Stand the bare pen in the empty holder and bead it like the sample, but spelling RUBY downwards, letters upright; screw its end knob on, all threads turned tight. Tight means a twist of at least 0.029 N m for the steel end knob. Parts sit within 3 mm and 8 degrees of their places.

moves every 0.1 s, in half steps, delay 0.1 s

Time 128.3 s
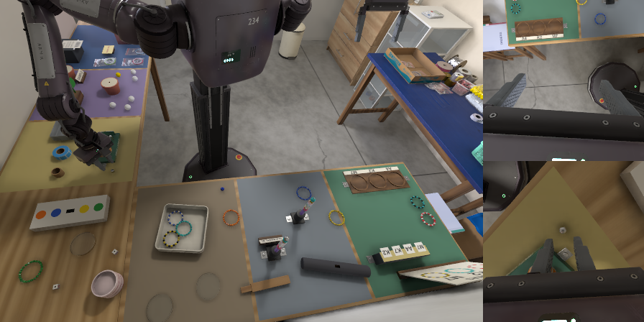C555 R387689369500600500453500412030e378565418 L618587434507590458400508500110e575549524

hold
hold
hold
R506516497
R512532495
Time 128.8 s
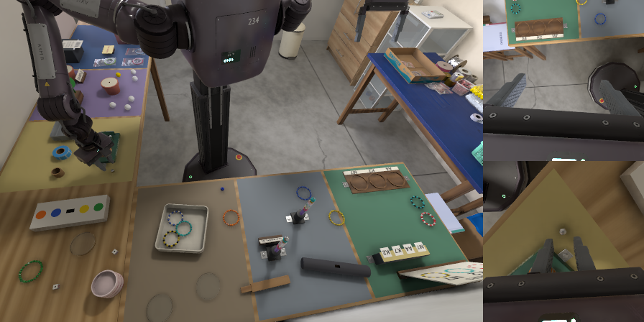C555 R388689368500600500453500412030e378565418 L618587434507590458400508500110e575549524

R509538495
R503534497
R501520501
hold
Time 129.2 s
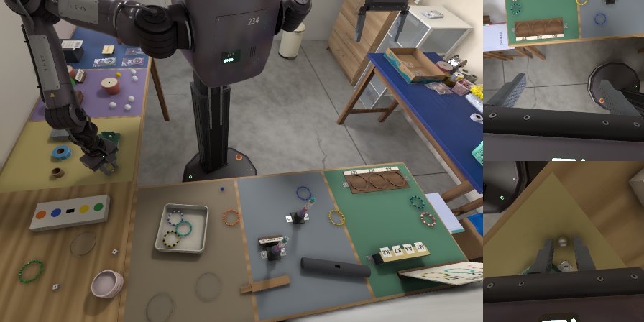C555 R389697367500600500453500411030e377569412 L618587434507590458400508500110e575549524

hold
R500498500500500500471
hold
hold
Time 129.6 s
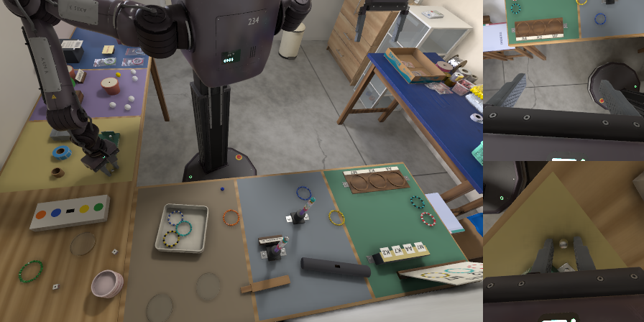C555 R389698368500600500453500412030e377569412 L618587435507590458400508500110e575549524

hold
hold
hold
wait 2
R504478499e504494516
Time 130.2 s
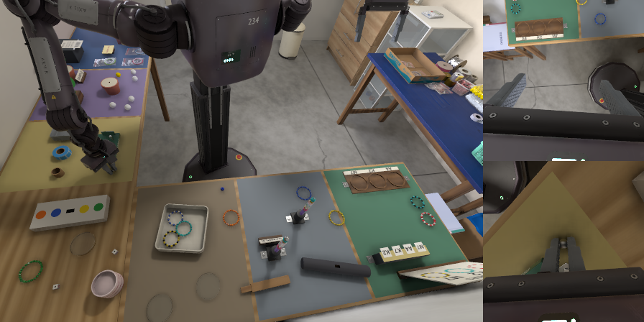C555 R389698368500600500453500412012e377569412 L618587434507590458400508500110e575549524

R510456496500498500500e506484524
R530444486501494501500e504482516
R553440472500490500500e501488499
R572446460500482500500e498498477
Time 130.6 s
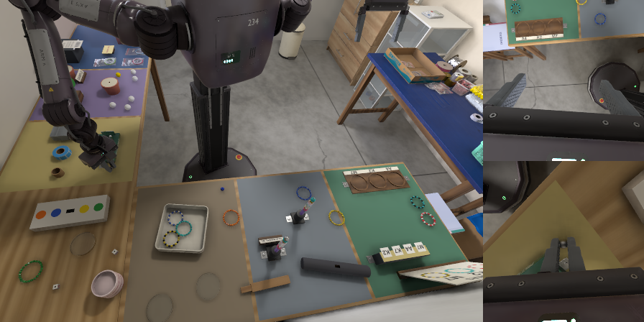C555 R392690366500600500455500411012e378566415 L618587435507590458400508500110e575549524

R585456456500474500500e494508462
R591462457500472500500e495516442
R592466455500470500500e495520430
R594470457500468500500e499528419
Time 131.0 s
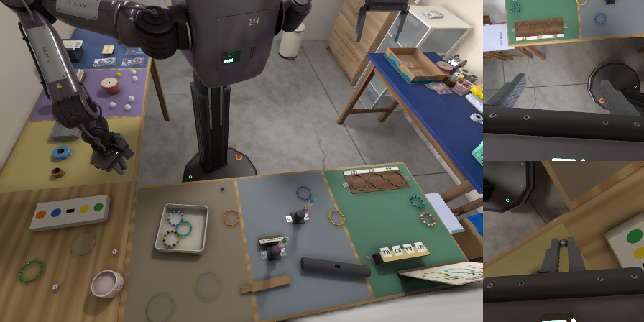C555 R410679357500600500472500404012e377567407 L619587434507590458400508500110e575550524

R596470460500470500500
R596472460500470500500
R598476461500468500500
R599476463500468500500
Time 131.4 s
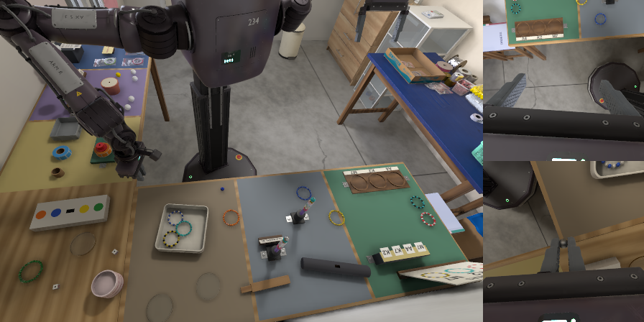C555 R432673347500600500495500400012e378574388 L619587434507590458400508500110e575549524

R600476464500470500500
R599478465500470500500
R599478465500470500500
R600478467500470497500
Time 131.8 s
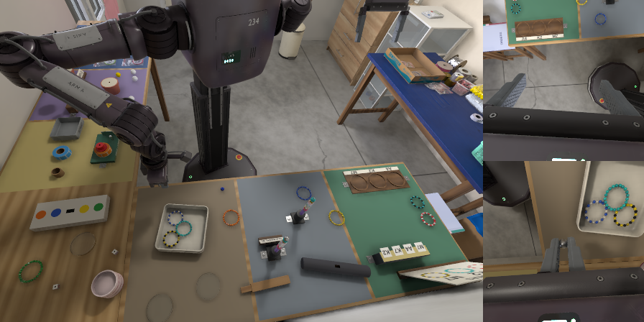C555 R451668340500600500516500401012e388580364 L619587434507590458400508500110e575549524

R600480470499468499500e581498414
R602480471500468500500e589482420
R602478471500470500500e597472429 Le503500500
R603482475500470500500e603460440
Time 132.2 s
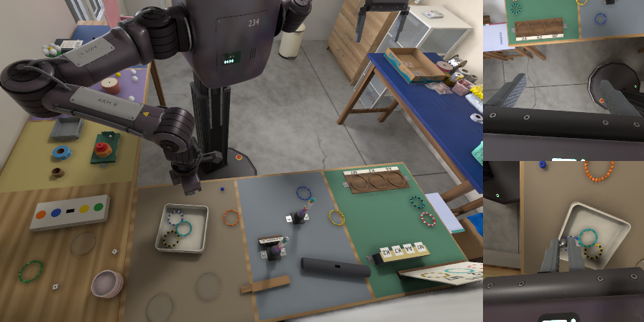C555 R477663331500600500542500409012e407581344 L619587434507590458400508500110e575550524

R601482474499468499500e604446453
R601482477499468499500e609440464
R601482477499470499500e611440476
R603482478499470499500e614444487
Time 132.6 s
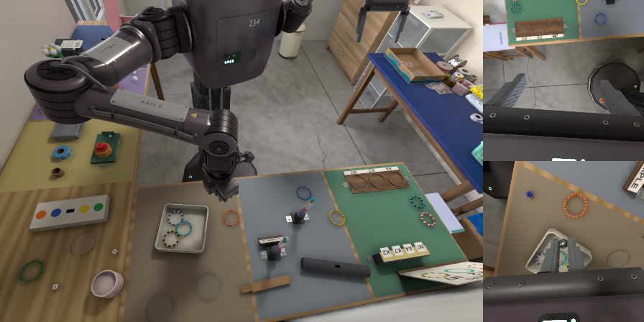C555 R500659325500600500563500422012e430570333 L619587434507590458400508500110e575550524

R603482478500470500500e611462496
R603482481500468500500e608482501
R602484484500468497500e606492508
R604484485500470497500
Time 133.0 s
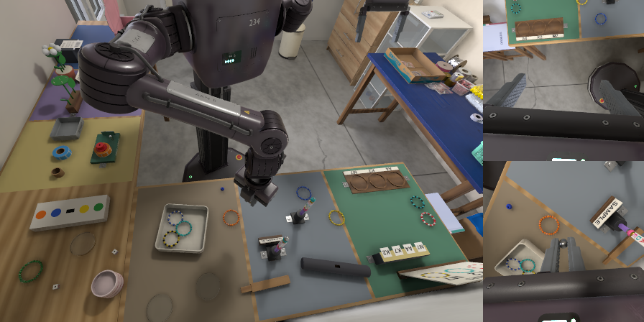C555 R520656321499600500577501437012e455561332 L619587434507590458400508500110e575550524

R602486487499470499500e611490528
R604486491499470499500e617488541
R602484492499472499500
R593486498499480499500
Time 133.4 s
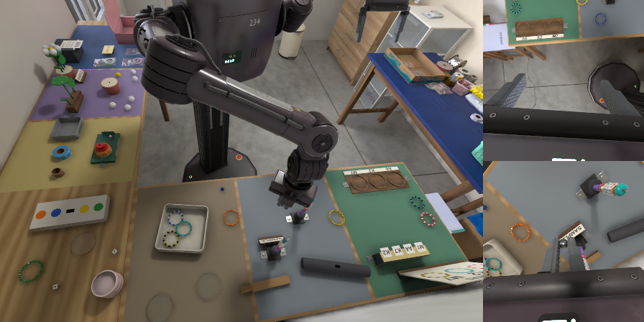C555 R547653318500600500591500459012e479559338 L619587434507590458400508500110e574550524

R581490504499488499500
R558492509499494499500
R536494510
R517496506
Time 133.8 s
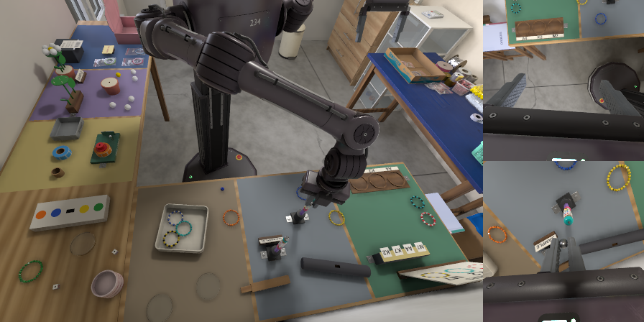C555 R566651318500600500595500470012e498562349 L619587434507590458400508500110e574550524

R500498503500498500500
hold
hold
hold
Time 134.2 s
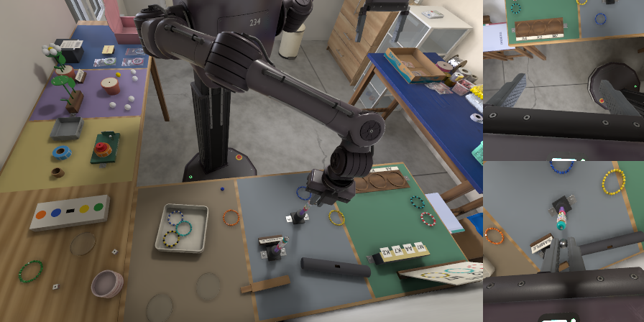C555 R568650319500600500596500471012e501563351 L619587434507590458400508500110e574550524

hold
R497498503
R497500506
R498500513
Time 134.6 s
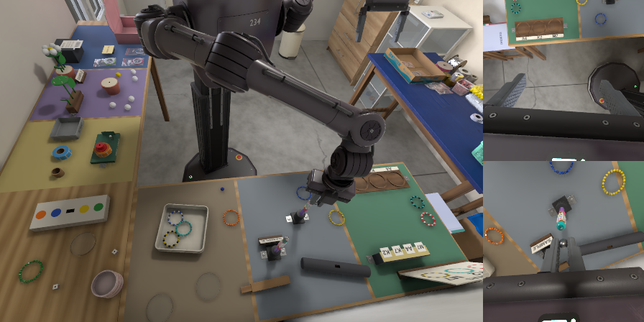C555 R568650319500600500596500471012e501563351 L619587434507590458400508500110e574550524

R501500518
R502500520
R501502518
R498500513
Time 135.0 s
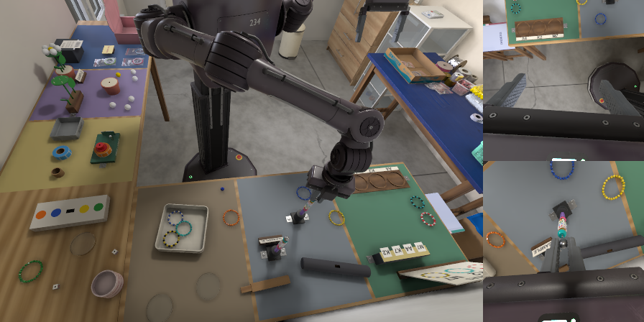C555 R569651322500600500596500471012e501562351 L619587434507590458400508500110e574550524

R497500506
hold
hold
R497498503
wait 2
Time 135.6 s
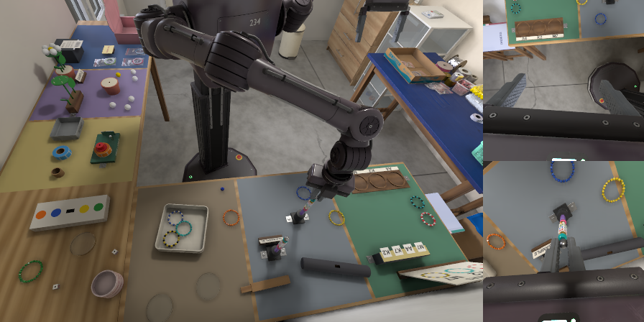C555 R570651324500600500596500471012e501562351 L619587434507590458400508500110e574550524

hold
R491498503
hold
hold
hold
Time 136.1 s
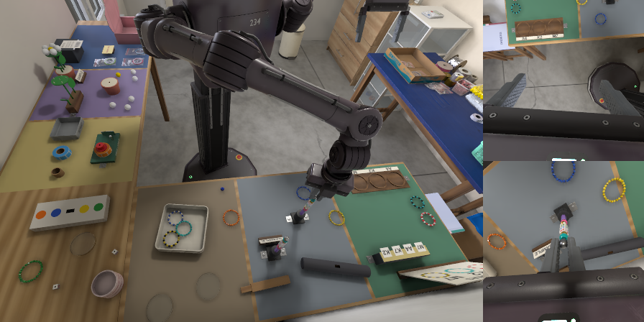C555 R569651324500600500596500471012e500562351 L619587434507590458400508500110e574550524

hold
R496500501
R496502501
R496504501
R497504500
R499504501
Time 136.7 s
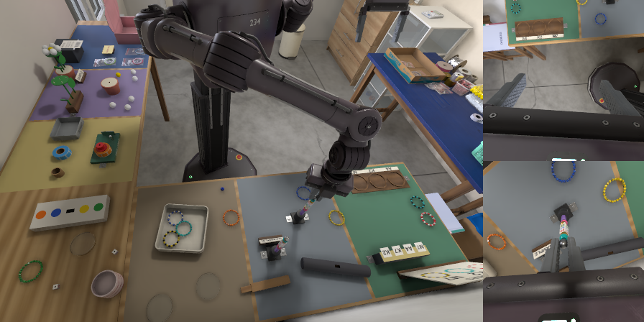C555 R569651324500600500596500471012e500562351 L619587434507590458400508500110e574550524

R497506503
hold
R496508501
hold
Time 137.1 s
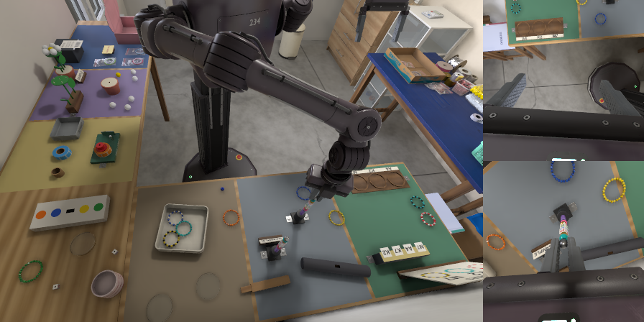C555 R569652324500600499596500471012e501563351 L619587435507590458400508500110e575550524

hold
R494502503
R496494504
R497490503
R497488500
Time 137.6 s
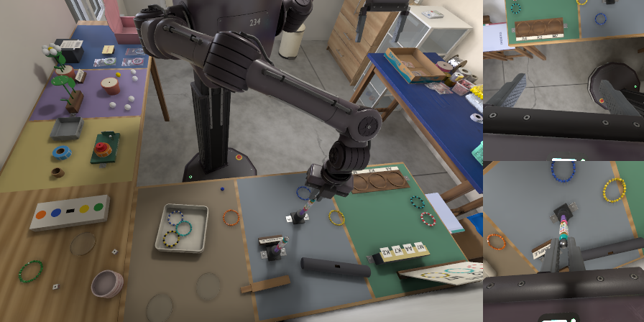C555 R569652324500600500596500471012e501562351 L619587434507590458400508500110e575550524

R493492493
R491496484
R489498483
R492500486
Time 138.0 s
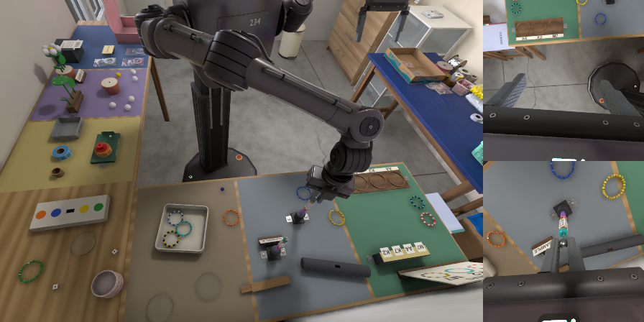C555 R569650321500600500596500471012e501562351 L619587435507590458400508500110e574550524

R493498490
R495498494
hold
hold
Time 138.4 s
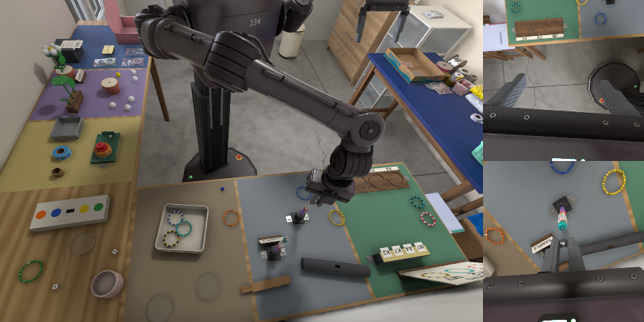C555 R568650319500600500596500471012e501562351 L619587434507590458400508500110e574550524

hold
R498500510
R501502516
R502502517
R502502520
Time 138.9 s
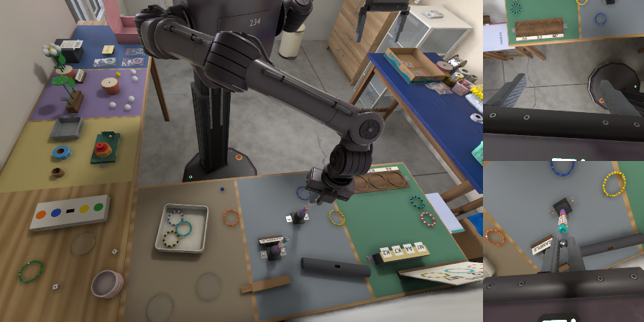C555 R568651320500600500596500471012e501562351 L619587434507590458400508500110e574550524

R501500516
R498498510
hold
R496500501
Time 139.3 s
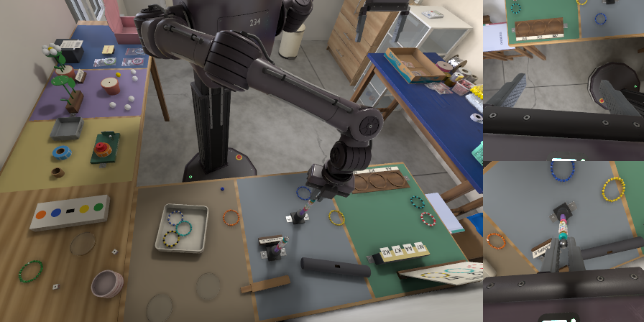C555 R569651324500600500596500471012e501562351 L619587434507590458400508500110e574550524

hold
hold
R497500503
R497502503
hold
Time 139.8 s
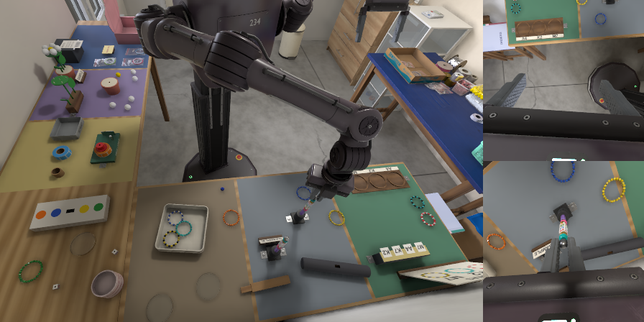C555 R569651324500600500596500471012e501562351 L619587434507590458400508500110e575550524

R496502501
R496504501
hold
R496502501
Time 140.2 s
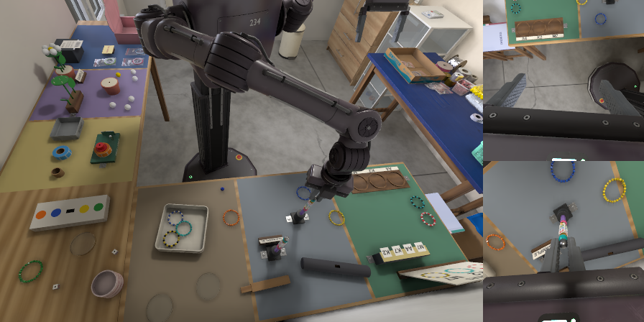C555 R569652324500600500596500471012e501563351 L619587434507590458400508500110e574550524

R496502501
R496502501
R497502500
hold
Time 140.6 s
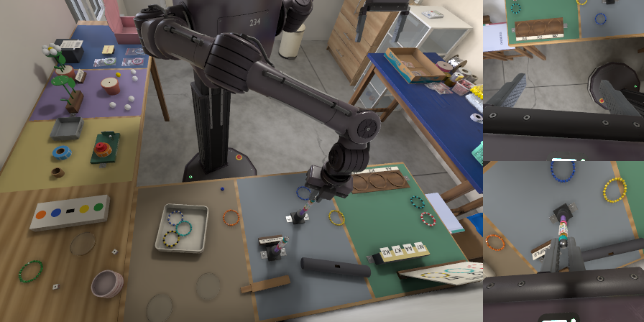C555 R569653324500600500596500471012e501563351 L619587434507590458400508500110e574550524

hold
R497502503500516500500
R497502503500536500500
R497502503500566500500
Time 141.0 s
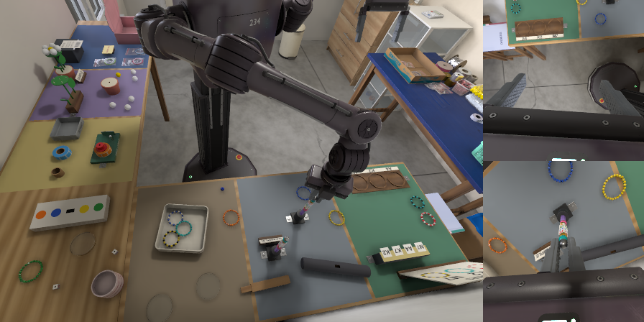C555 R569653323500600500593500463012e501564351 L619587434507590458400508500110e575550524

R496502504500592500500
R496502504499602499500e499514496
R496502504499604499500e499504499
R497502503501606499500e501502501
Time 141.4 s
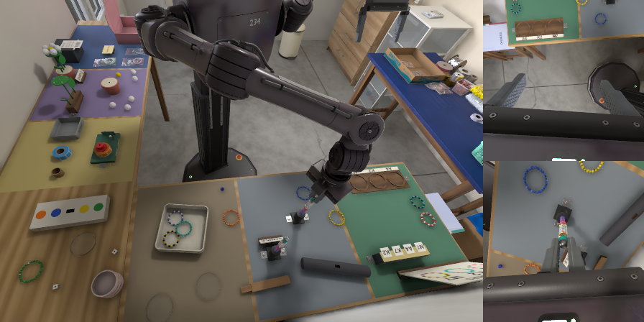C555 R569653324500600499548500413012e501566350 L619587434507590458400508500110e575550524

R497502503501606499500
R496502501500606500500e506508503
R496502501500606500500e503500503
R496500504499606499500e501498501
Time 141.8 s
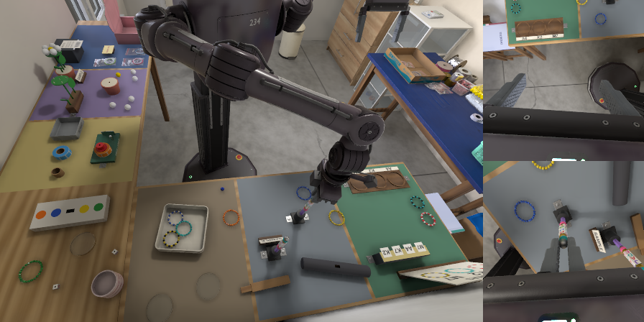C555 R569653324500600500471500404012e501567350 L619587434507590458400508500110e575550524

R496500504499606499500e501498501
R496500501500606500500e504502504
R496500501500604500500e507508504
R496500501500604500500e507508504
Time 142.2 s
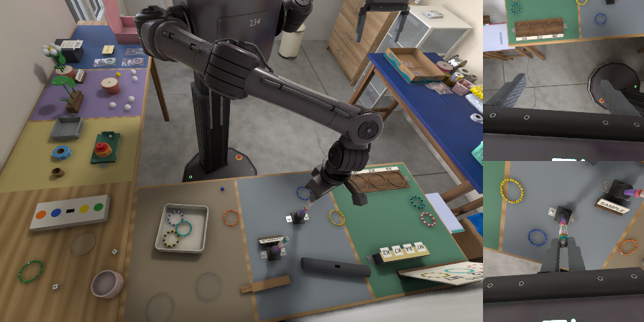C555 R569653324500600499410500455012e501566350 L619587434507590458400508500110e575550524

R496500501500604500500e508504506
R496500501499604499500e507504504
R496500501499604499500e503498503
R496500501499604499500
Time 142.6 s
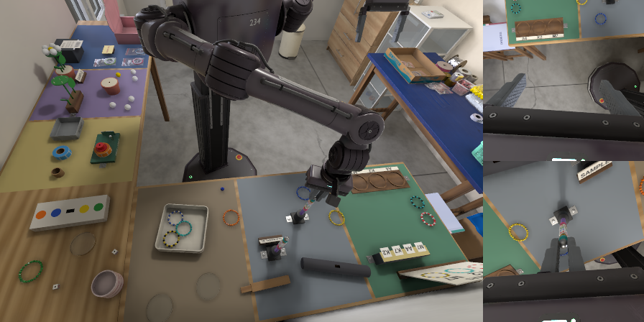C555 R569653324499600499406500533012e501567350 L619587434507590458400508500110e575550524

R497500500500604500500e508508506
R497500500501604499500e505498506
R497500503499604499500e503500503
R496500501499604499500e506506503
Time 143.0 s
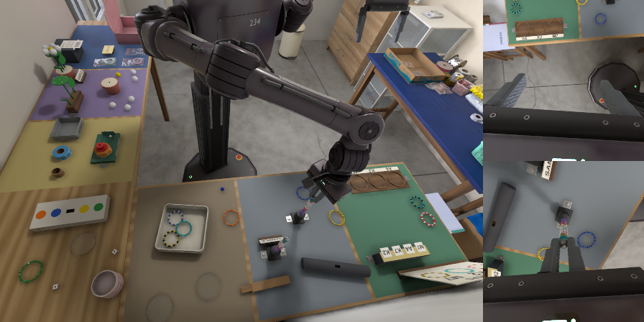C555 R569653324500600500458500591012e501566350 L619587434507590458400508500110e575550524

R496500501500604500500e508506506
R496500501500604500500e508506506
R496500501499604499500e507502504
R496500501499606499500e501500501
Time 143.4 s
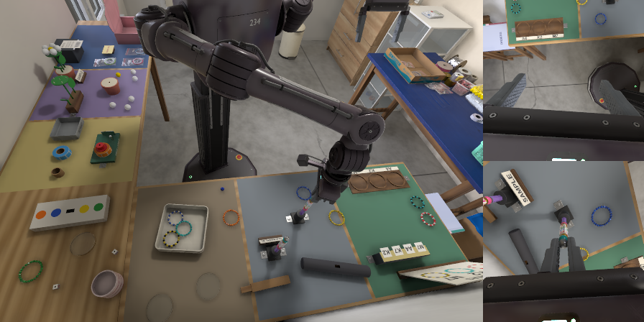C555 R569653324499600500536500593012e501567350 L619587434507590458400508500110e575550524

R496500501499604499500
R497500500500604500500e503516500
R497500500501598499510
R497500503500560500500
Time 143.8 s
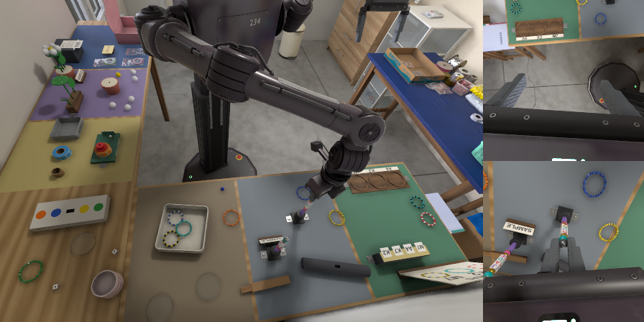C555 R569653324499600500592501539012e501568350 L619587434507590458400508500110e575550524

hold
R496500501499502499500
hold
hold
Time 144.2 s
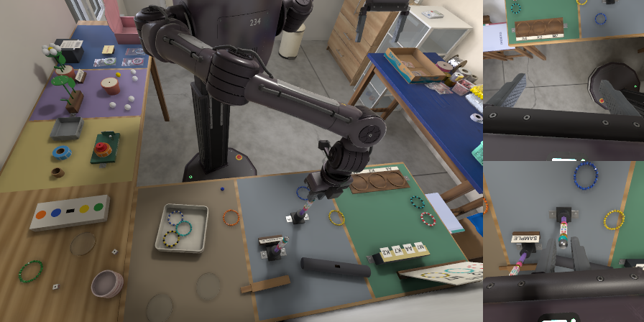C555 R569653324500600500597500523022e501569350 L619587434507590458400508500110e575550524

hold
hold
R497498503500454500500
R497498503500410500500
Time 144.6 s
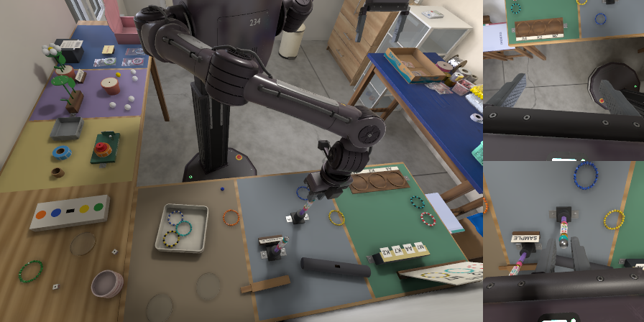C555 R569653324500600500597500523022e501569349 L619587434507590458400508500110e575550524

R496498501500396500500
R496498501500394500500e509476513
R496500501500394500500
R496498501500394500500
